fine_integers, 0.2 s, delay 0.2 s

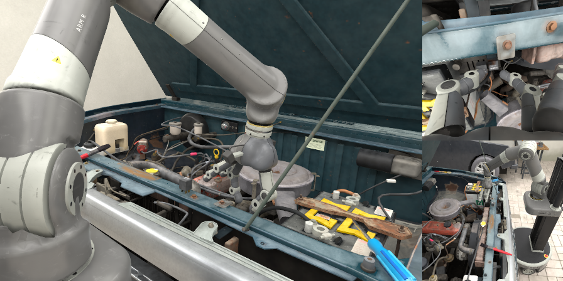R 526 -36 902, 3 12 -99, 17 98 12, 31, tips 0 -29 176, 30 125 157, 0 26 178, -30 125 157. Camera -61 -403 1228, 74 62 -25, 65 -76 4
52573,-3581,90222,2666,31079,1875,3123,0,-2883,17568,3034,12451,15696,0,2570,17805,-3034,12474,15694

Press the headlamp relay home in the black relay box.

52517,-3232,90406,2673,31076,1928,3047,0,-2794,17574,3034,12458,15688,0,2611,17821,-3034,12378,15738
